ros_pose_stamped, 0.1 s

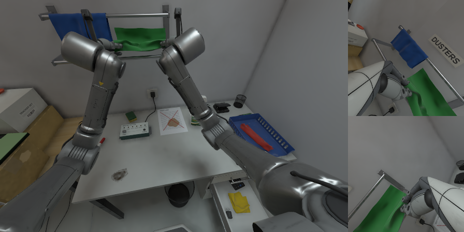R 755 -97 1324, 75 63 -20, 60 -78 -18, 0, tips 18 45 134, 25 54 136, 6 51 135, -11 52 131. L 759 96 1324, 73 -65 -20, -63 -76 17, 0, tips 17 -44 135, 27 -55 136, 7 -56 136, -11 -51 131. Base. Head -11 43. Camera 138 -16 1475, 71 -15 -68, -20 -98 0
right_pose: {position: {x: 0.7554, y: -0.0971, z: 1.3243}, orientation: {x: -0.750, y: -0.198, z: -0.571, w: 0.269}}
right_gripper: {position: 0.0000}
right_thumb: {thumb_x: 0.0175, thumb_y: 0.0446, thumb_z: 0.1344}
right_index: {index_x: 0.0254, index_y: 0.0543, index_z: 0.1357}
right_middle: {middle_x: 0.0057, middle_y: 0.0512, middle_z: 0.1354}
right_ring: {ring_x: -0.0111, ring_y: 0.0518, ring_z: 0.1309}
left_pose: {position: {x: 0.7586, y: 0.0958, z: 1.3239}, orientation: {x: 0.746, y: -0.212, z: 0.569, w: 0.275}}
left_gripper: {position: 0.0000}
left_thumb: {thumb_x: 0.0174, thumb_y: -0.0439, thumb_z: 0.1351}
left_index: {index_x: 0.0275, index_y: -0.0546, index_z: 0.1359}
left_middle: {middle_x: 0.0067, middle_y: -0.0559, middle_z: 0.1361}
left_ring: {ring_x: -0.0111, ring_y: -0.0513, ring_z: 0.1309}
base: {forward: 0.0000, left: 0.0000, turn_left: 0.000}
head: {pan: -0.200, tilt: 0.749}

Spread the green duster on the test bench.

right_pose: {position: {x: 0.7341, y: -0.0965, z: 1.3078}, orientation: {x: -0.759, y: -0.195, z: -0.559, w: 0.271}}
right_thumb: {thumb_x: 0.0210, thumb_y: 0.0749, thumb_z: 0.1201}
right_index: {index_x: 0.0198, index_y: 0.0360, index_z: 0.1276}
right_middle: {middle_x: 0.0056, middle_y: 0.0416, middle_z: 0.1301}
right_ring: {ring_x: -0.0111, ring_y: 0.0517, ring_z: 0.1309}
left_pose: {position: {x: 0.7367, y: 0.0963, z: 1.3081}, orientation: {x: 0.753, y: -0.208, z: 0.557, w: 0.281}}
left_thumb: {thumb_x: 0.0214, thumb_y: -0.0769, thumb_z: 0.1201}
left_index: {index_x: 0.0202, index_y: -0.0363, index_z: 0.1279}
left_middle: {middle_x: 0.0057, middle_y: -0.0452, middle_z: 0.1303}
left_ring: {ring_x: -0.0111, ring_y: -0.0521, ring_z: 0.1308}
